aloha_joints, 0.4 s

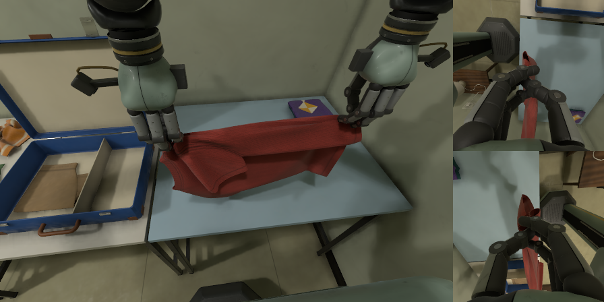R joints 167 42 -144 116 -79 49 -38, 413 -310 1125, -3 0 -100, -100 0 3, 0, tips 0 2 140, 23 -6 141, 0 11 148, -23 -3 143. L joints 150 21 -112 115 -68 52 2, 397 70 1125, -2 1 -100, 100 0 -2, 0, tips 0 -4 141, 23 8 141, 0 -12 150, -23 7 142. Torso joints 655. Base. Head -7 49. Camera 131 -10 1379, 65 -8 -75, -12 -99 0
[2.612, 0.375, -1.950, 2.008, -1.188, 0.902, 0.042, 0.00, 0.000, -0.004, 0.141, 0.023, 0.008, 0.141, 0.000, -0.012, 0.150, -0.023, 0.007, 0.142, 2.912, 0.726, -2.511, 2.029, -1.384, 0.857, -0.657, 0.00, 0.000, 0.002, 0.140, 0.023, -0.006, 0.141, 0.000, 0.011, 0.148, -0.023, -0.003, 0.143, 0.655, 0.000, 0.000, 0.000, -0.120, 0.851]

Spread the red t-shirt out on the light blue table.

[2.544, 0.386, -1.950, 2.073, -1.141, 0.809, 0.111, 0.00, 0.000, -0.017, 0.132, 0.023, 0.008, 0.141, 0.000, 0.010, 0.140, -0.023, 0.008, 0.141, 2.863, 0.779, -2.512, 2.102, -1.327, 0.770, -0.578, 0.00, 0.000, 0.014, 0.133, 0.023, -0.006, 0.141, 0.000, -0.007, 0.140, -0.023, -0.006, 0.141, 0.692, 0.000, 0.000, 0.000, -0.119, 0.849]
